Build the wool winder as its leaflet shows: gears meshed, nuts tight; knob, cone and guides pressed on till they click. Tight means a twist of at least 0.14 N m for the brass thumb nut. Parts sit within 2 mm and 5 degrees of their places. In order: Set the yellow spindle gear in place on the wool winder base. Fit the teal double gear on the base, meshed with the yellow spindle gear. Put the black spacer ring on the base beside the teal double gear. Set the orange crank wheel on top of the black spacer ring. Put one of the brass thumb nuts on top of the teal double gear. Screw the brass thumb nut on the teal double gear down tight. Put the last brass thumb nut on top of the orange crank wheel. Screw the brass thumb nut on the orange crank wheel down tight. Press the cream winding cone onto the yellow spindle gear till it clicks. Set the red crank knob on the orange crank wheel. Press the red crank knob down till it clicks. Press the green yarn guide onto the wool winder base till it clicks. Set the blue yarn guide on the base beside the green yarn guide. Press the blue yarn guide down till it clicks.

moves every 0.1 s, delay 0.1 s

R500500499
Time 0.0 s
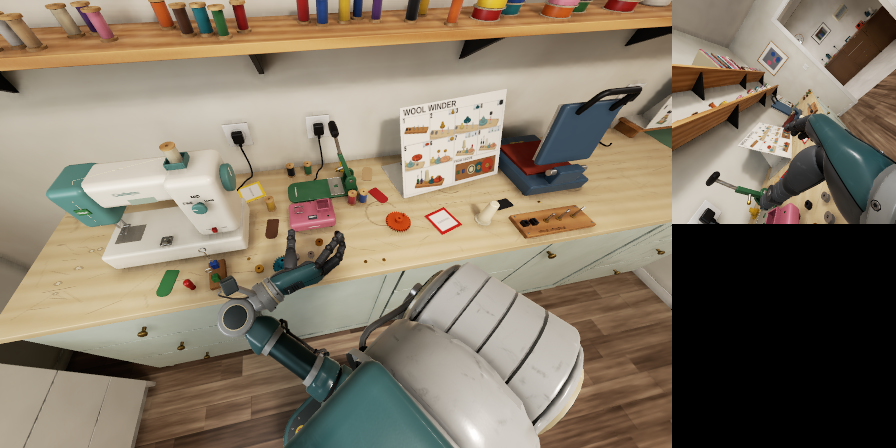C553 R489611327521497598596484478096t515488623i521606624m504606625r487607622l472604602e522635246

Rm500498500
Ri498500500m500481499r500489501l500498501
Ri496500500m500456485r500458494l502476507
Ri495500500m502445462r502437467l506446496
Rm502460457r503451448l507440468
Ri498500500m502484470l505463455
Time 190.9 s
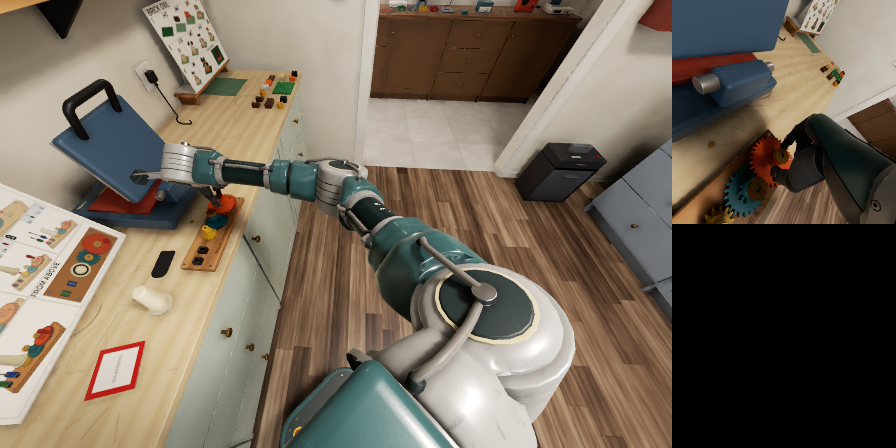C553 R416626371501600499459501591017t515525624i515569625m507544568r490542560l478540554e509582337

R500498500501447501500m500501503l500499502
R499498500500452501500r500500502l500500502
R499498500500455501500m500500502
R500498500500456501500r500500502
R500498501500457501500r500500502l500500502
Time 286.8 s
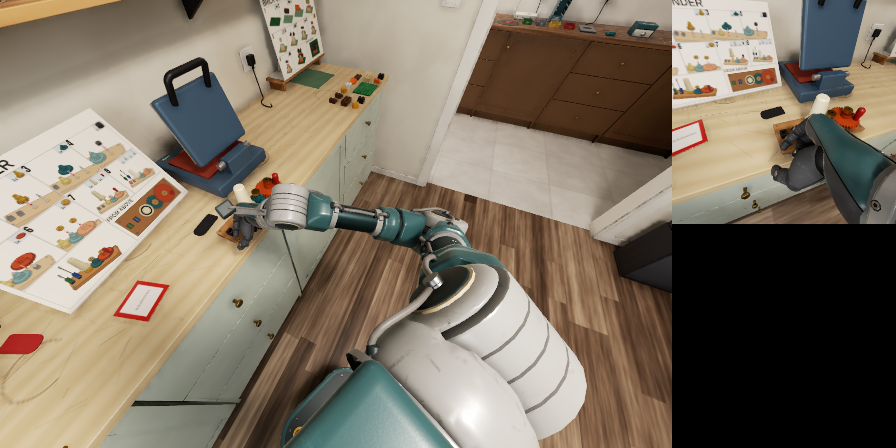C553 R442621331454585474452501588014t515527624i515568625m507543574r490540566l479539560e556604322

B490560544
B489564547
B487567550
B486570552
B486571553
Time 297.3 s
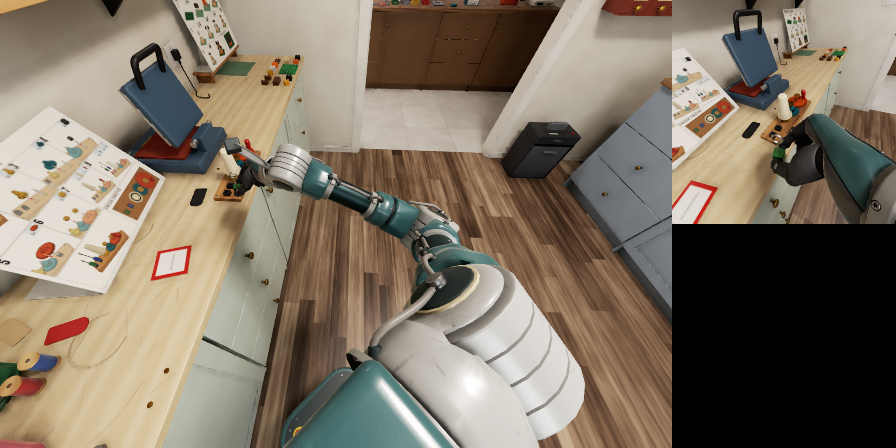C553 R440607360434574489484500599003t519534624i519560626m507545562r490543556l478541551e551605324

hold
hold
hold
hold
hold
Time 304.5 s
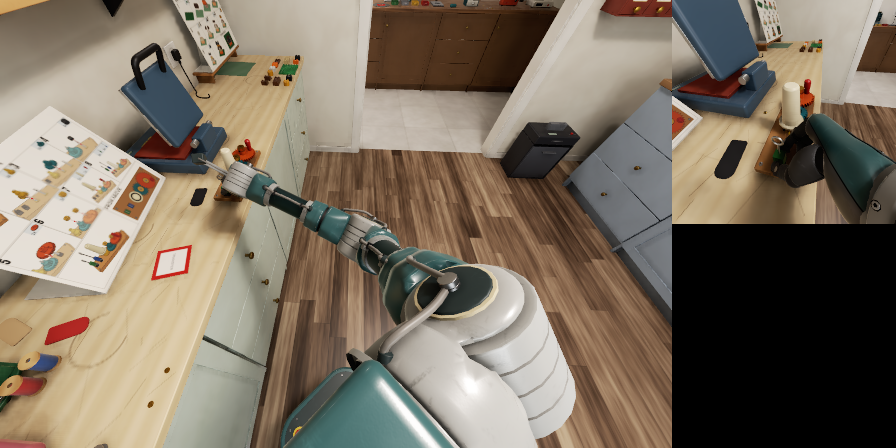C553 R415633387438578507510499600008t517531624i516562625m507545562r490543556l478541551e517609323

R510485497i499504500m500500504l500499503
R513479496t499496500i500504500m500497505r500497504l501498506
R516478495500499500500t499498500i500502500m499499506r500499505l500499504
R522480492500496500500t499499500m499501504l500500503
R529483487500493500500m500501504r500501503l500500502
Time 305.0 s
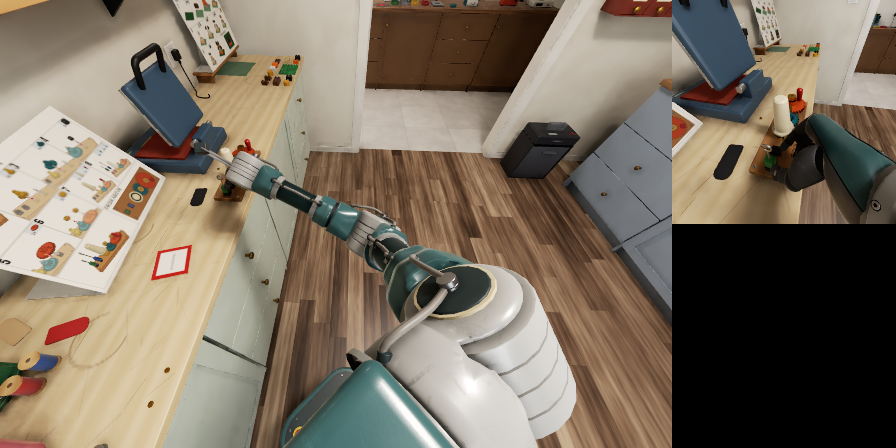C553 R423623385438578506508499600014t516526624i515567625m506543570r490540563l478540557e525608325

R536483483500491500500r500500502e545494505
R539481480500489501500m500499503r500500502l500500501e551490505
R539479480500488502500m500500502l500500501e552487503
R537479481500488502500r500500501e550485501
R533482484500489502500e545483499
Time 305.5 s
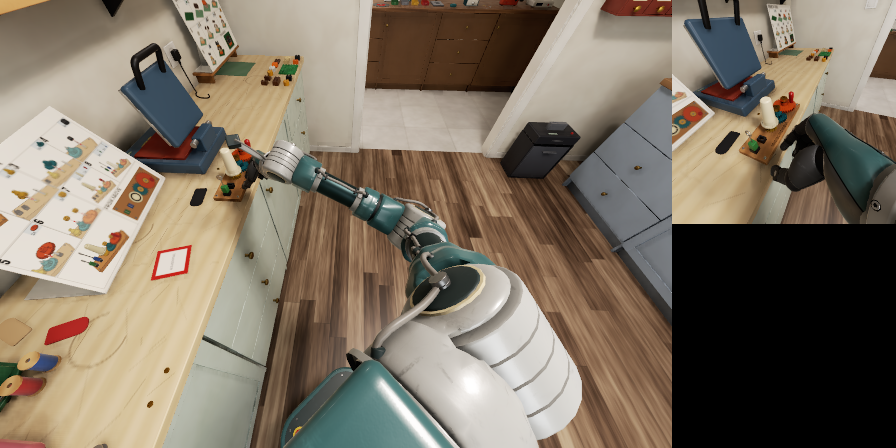C553 R442613376437577495489498599014t515526625i515568625m507543573r490540566l478540559e550603326

R527486487500490502500e539483498
R515491492l501499501e524488499
R505496496500498501500
hold
hold
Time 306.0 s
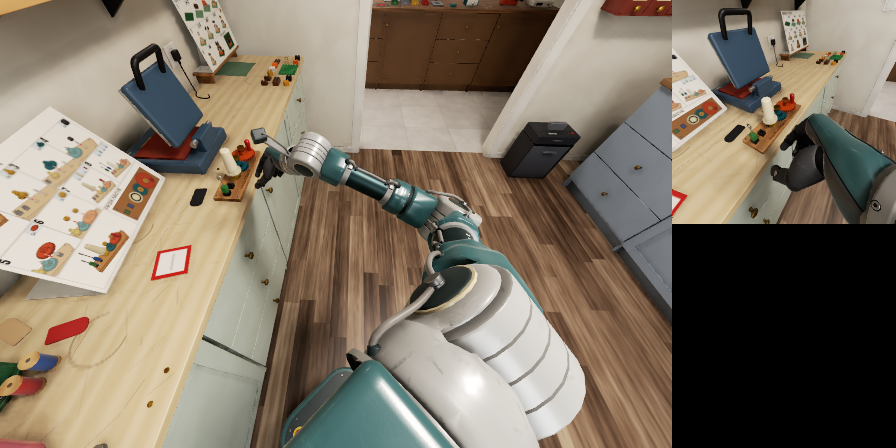C553 R449609372435576489480498598014t515526625i515568625m507543574r490540566l479539560e560598326

hold
B498502505
B496505513
B492509524
B489512533
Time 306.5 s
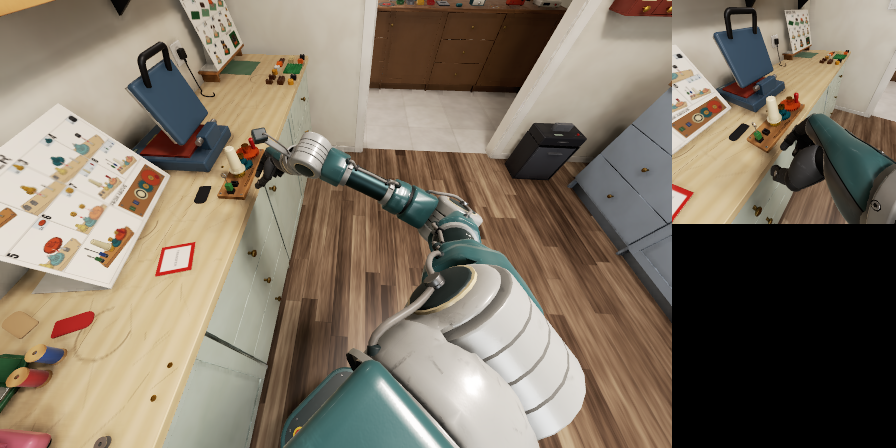C553 R449609372435575489480498598014t515526625i515568625m507543574r490540566l479539560e560598325

B485515542
B483518550
B480521557
B478523564
B476525570
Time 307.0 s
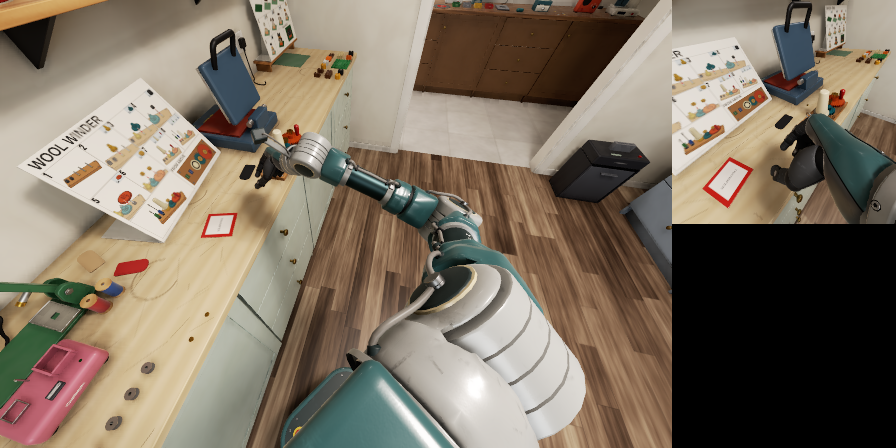C553 R449609372435576489480498598014t515526625i515568625m507543574r490540566l479539560e560598325

B474526576
B472527579
B471528582
B471529583
B471529584
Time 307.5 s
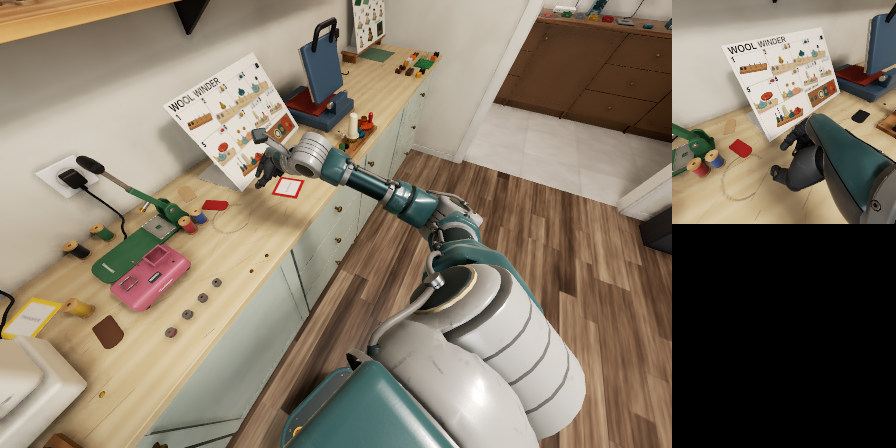C553 R450609372435576489480498598014t515526625i515568625m507543574r490540566l479539560e560598326

B471529583
B471528581
B472527578
B474526574
B476525569
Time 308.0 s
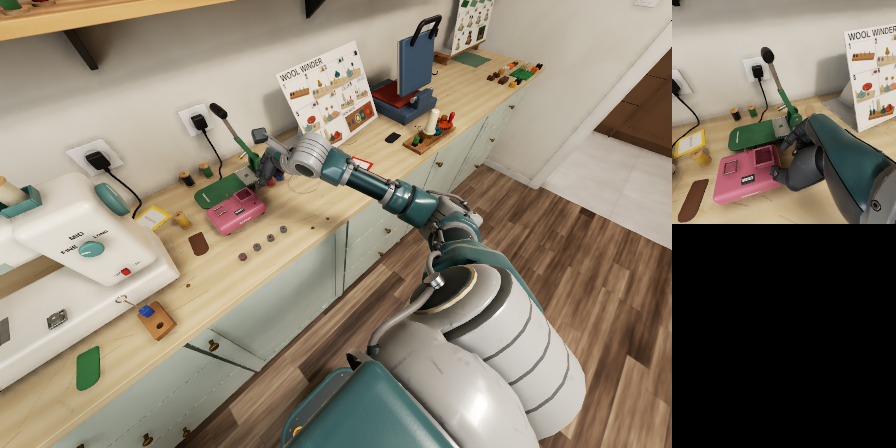C553 R450609372435576489481498598014t515526625i515568625m507543574r490540566l479539560e561598326

R500500499 B479522563
B481520556
B484517548
B487514539
B490511530
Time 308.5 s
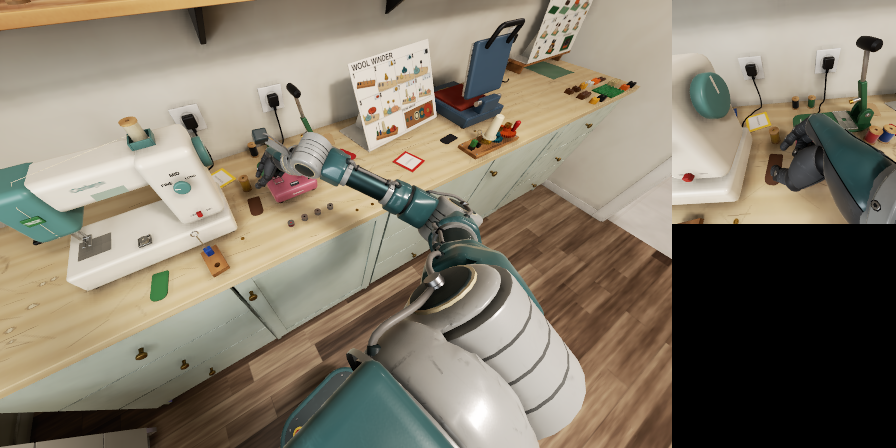C553 R450609372436576489481498598014t515526625i515568625m507543574r490540566l479539560e561598326

B493508521
B496504511
hold
hold
hold
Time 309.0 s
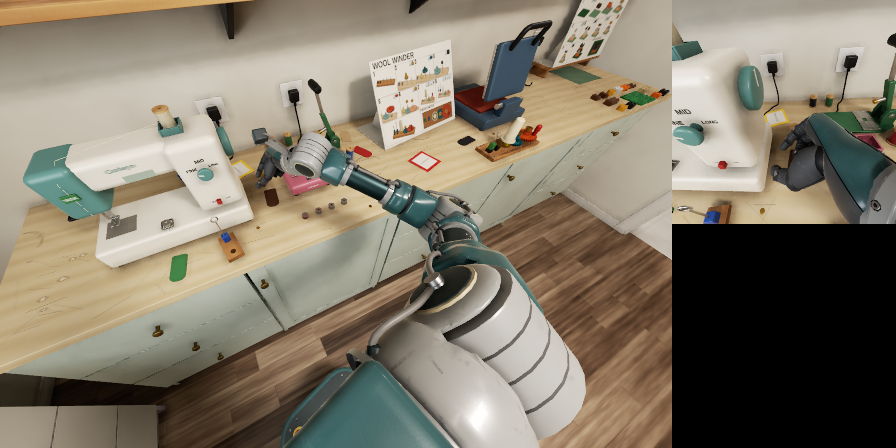C553 R450609372435576489481498598014t515526625i515568625m507543574r490540566l479539560e560598326

hold
hold
R493505489500497500500
R486512479501493500500
R483518470501490500500
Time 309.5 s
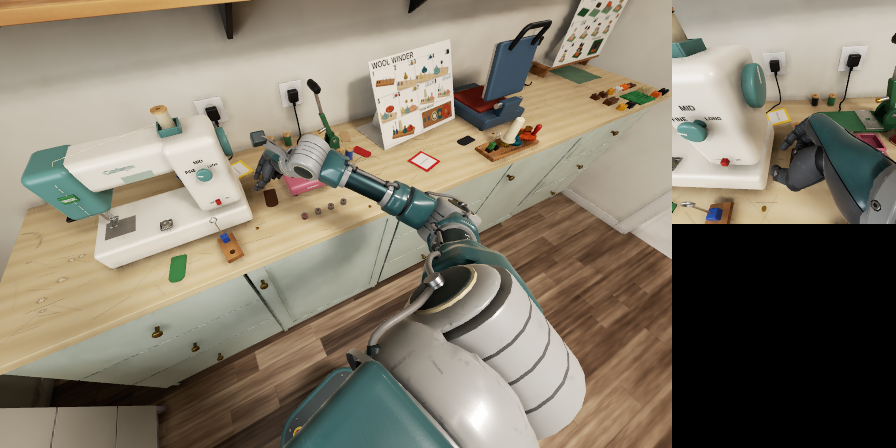C553 R447612368436576486476498597014t515526625i515568625m507543574r490540566l479539560e559600325

R482521465501489501500
R482523463500488502500
R482523465500488502500
R483520471500489502500
R486516477500491502500
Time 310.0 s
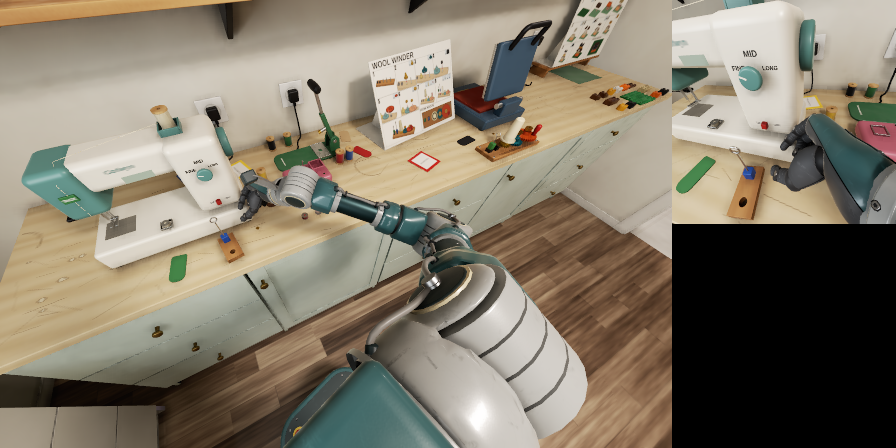C553 R438623351438574473457496590014t515526625i515568625m507543574r490540566l479539560e557606321

R491509486500494502500
hold
hold
hold
hold
hold
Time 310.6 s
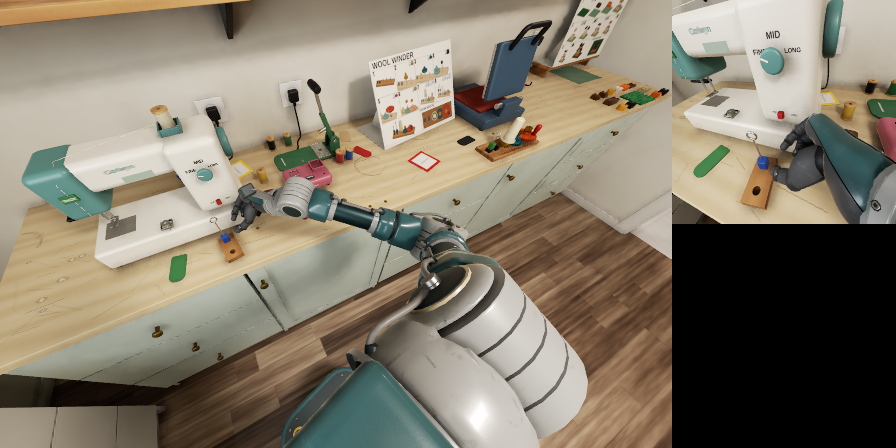C553 R435626347438573470452495588014t515526625i515568625m507543574r490540566l479539560e556607320

R501500499
hold
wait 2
R493504495
R486510491500501500500
R482514489
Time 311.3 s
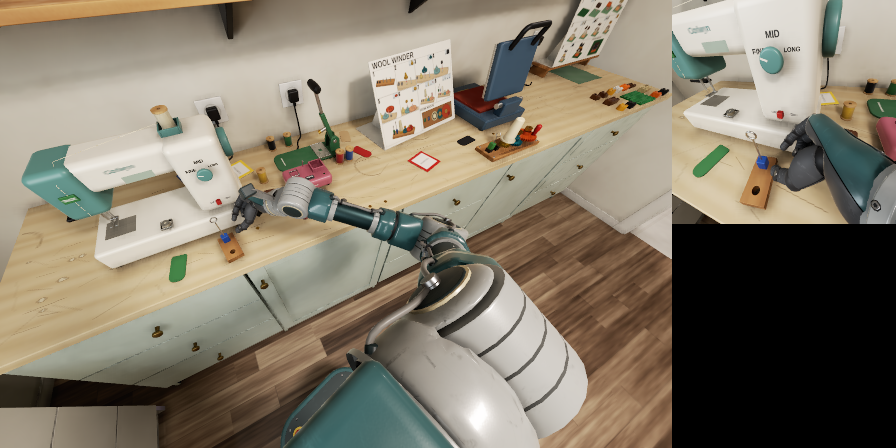C553 R434627346438573470452495588014t515526625i515568625m507543574r490540566l479539560e554609319

R483515490500501500500
R487514493
R490512494t500503500i500498500
R493508496t499506500i500495500
R496504497
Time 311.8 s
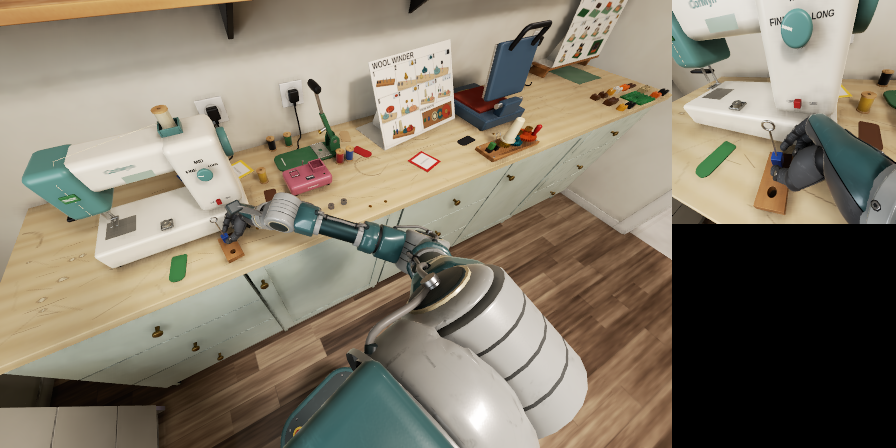C553 R427635343438573470453496588012t515528625i515567625m507543574r490540566l479539560e548615316

Rt500505500i500495500
R500500498t500505500i500495500
Rt500505500i500495500
Rt501504499i501496499
Rt501511496i502489496m500500498r500500498l500501498
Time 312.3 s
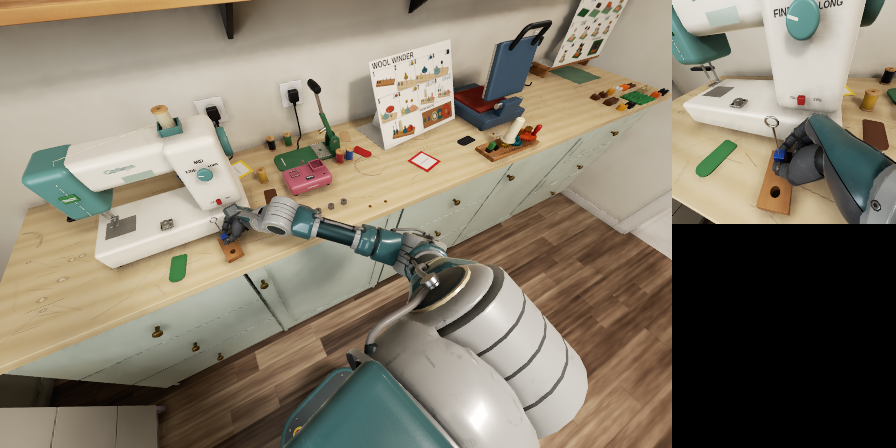C553 R426635342438573471453496588004t515533625i515561626m507543574r490540566l479539560e547615316

Rt502518493i503482493m500500497r500500497l501500497
Rt502520492i503481492m500500497l501500497
Rt502520493i504481493m500500497r500500497l501500497
R500498499m500500497r500500497
R500493499m500500497r500500497l500500498
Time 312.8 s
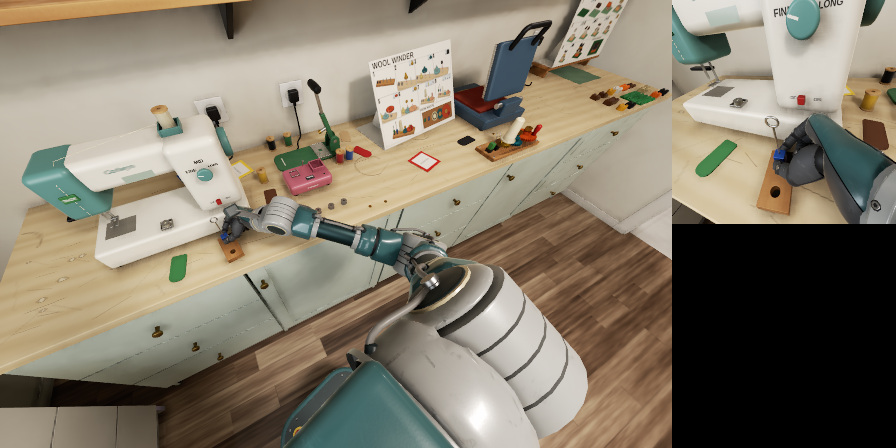C553 R426635342438573471453496588002t515535624i518560625m507544570r490540562l479539556e547615316

R500486499m500500497r500500497l500500498e500494506
R501482499500502500500e500494506
R503481499500504500500t504519493i500480492m500500497r500501497l500501498
R511481500500505500500
R520481503501506500500
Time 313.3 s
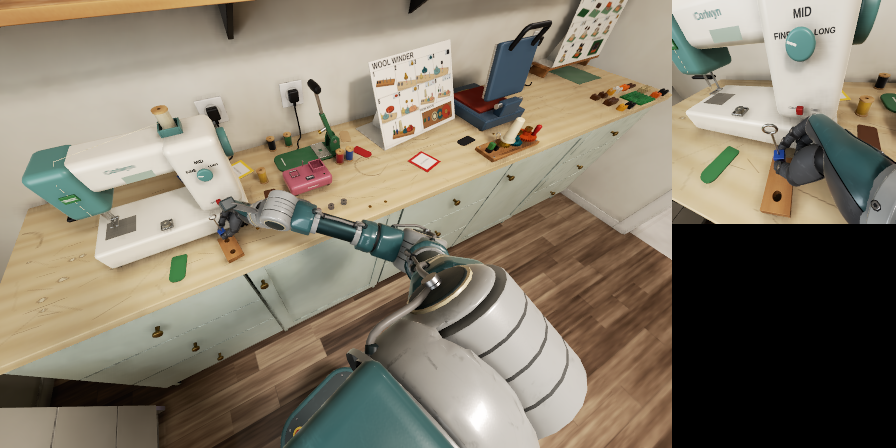C553 R427628343437573473456496590002t514535624i519560626m507544565r491540558l479540553e549613317

R530482506501507500500t505520493m500501498r499501499l500501499
R536484509500506500500
R539486513500504499500
R537487517i501481492r500502499l500501499
R531489517500499500500
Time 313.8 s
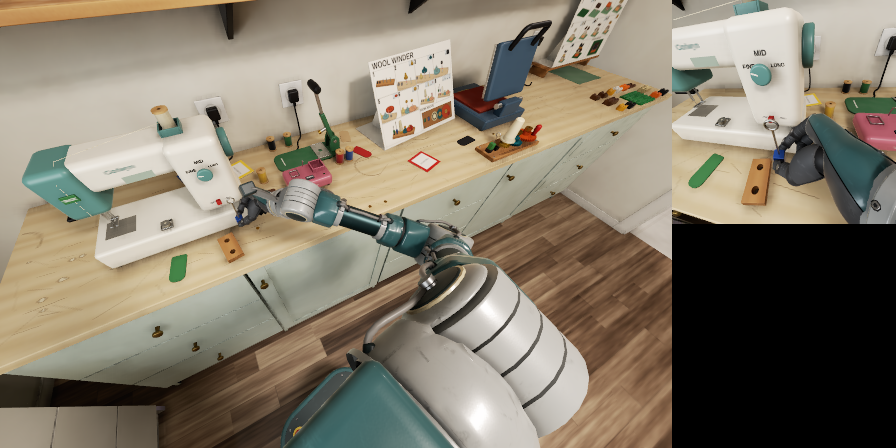C553 R444619349435573480466495594002t516535624i518560626m507545563r490542557l478541551e564606318

R525491515500497500500
R514494509e518479506
R505497503
hold
hold
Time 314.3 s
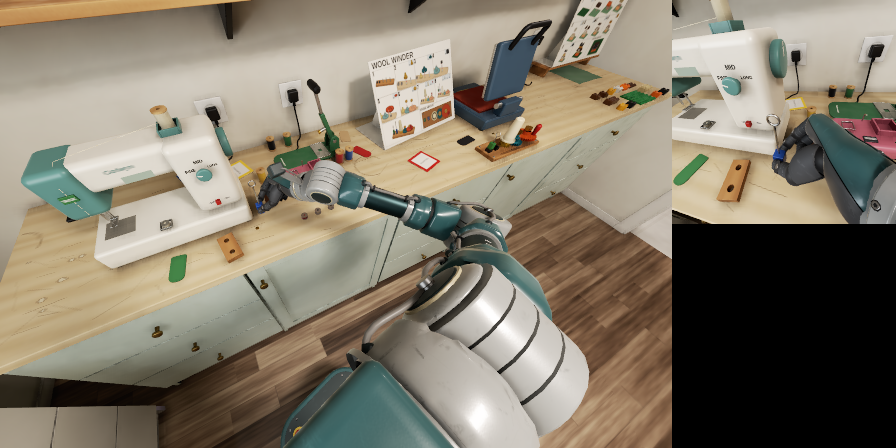C553 R453616354436573478463495593003t517534624i516560625m507545563r490543556l478542551e572597320

B500500499
B502499495
B505496487
B509493476
B513490466
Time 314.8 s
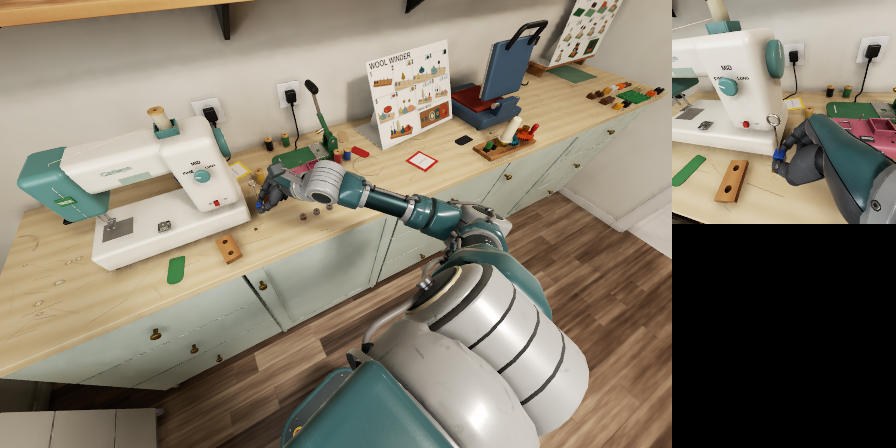C553 R453616355436573478463495593003t517534624i516560625m507545563r490543556l478542551e573598320

Rt501520493 B517488457
B520486450
B522484442
B524481435
B526479429
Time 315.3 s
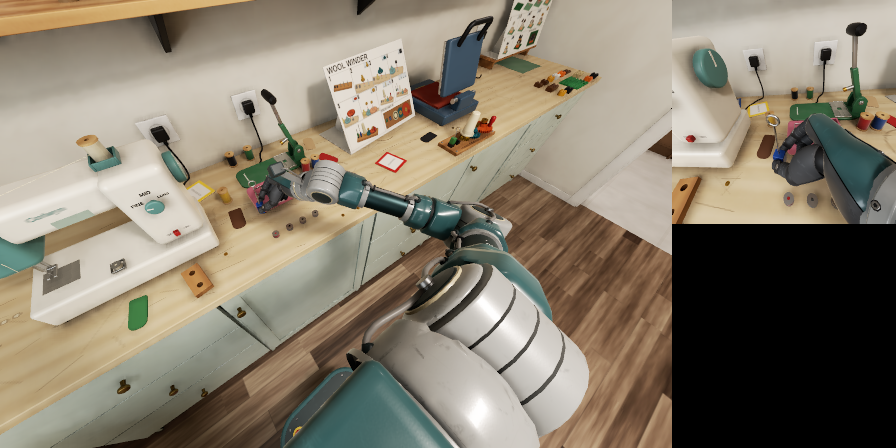C553 R453616355436573478463495593003t517534624i516559625m507545563r490543556l478542551e575597320

B528478424
B530477421
B531476418
B531475417
B530475416
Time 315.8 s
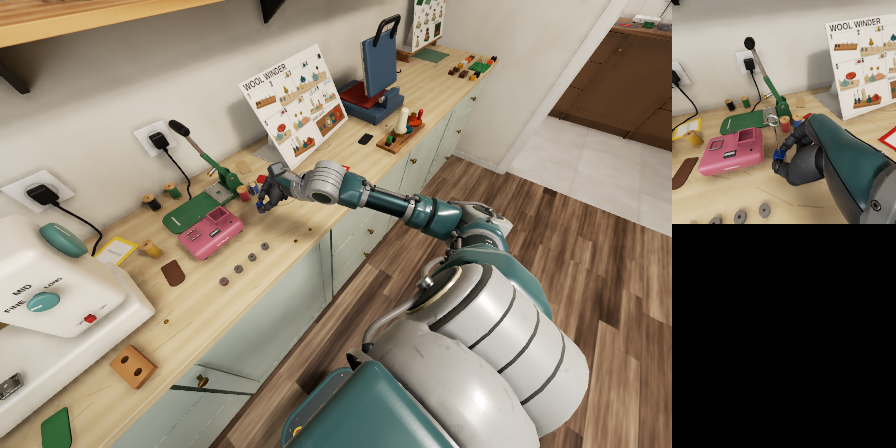C553 R453616354436573478463495593003t517534624i516559625m507545563r490543556l478542551e575597320

Rt500520493 B530476418
B530477420
R499499498 B529478424
B527479428
B524481433
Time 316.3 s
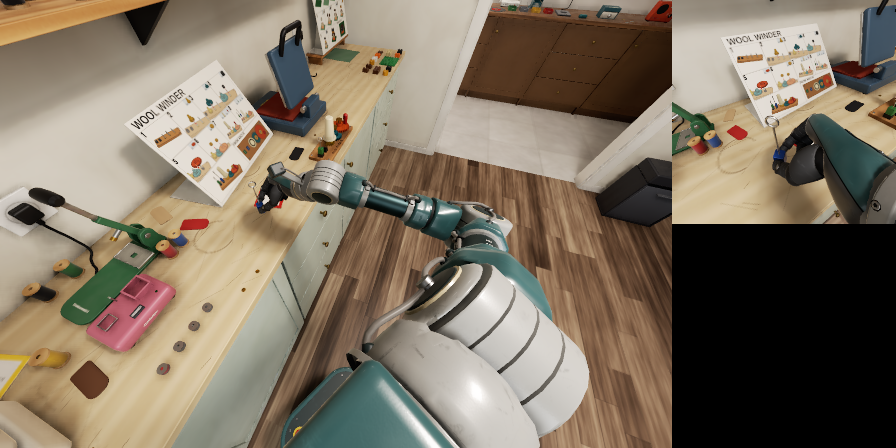C553 R453616354436573478463495593003t516534624i516559625m507545563r490543556l478542551e574597320

B522483440
B520485448
B517487456
B514490464
B510493474
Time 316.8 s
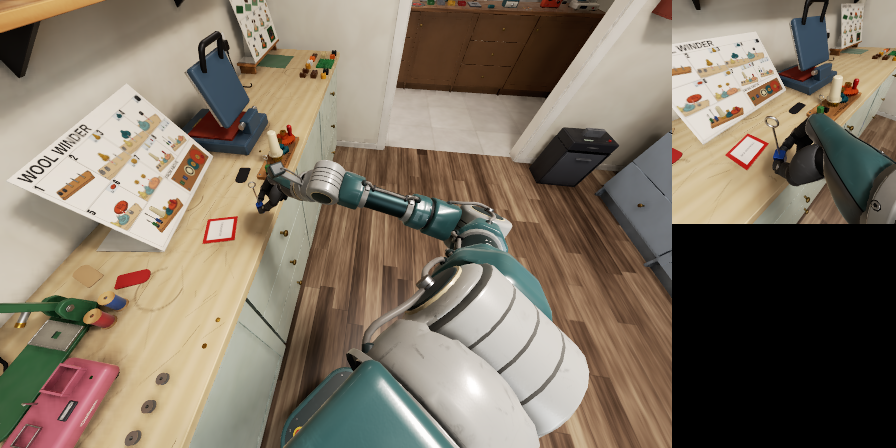C553 R453616354436573478463496593003t516534624i516559625m507545563r490543556l478542551e573597319

B506496484
B502498493
hold
hold
hold
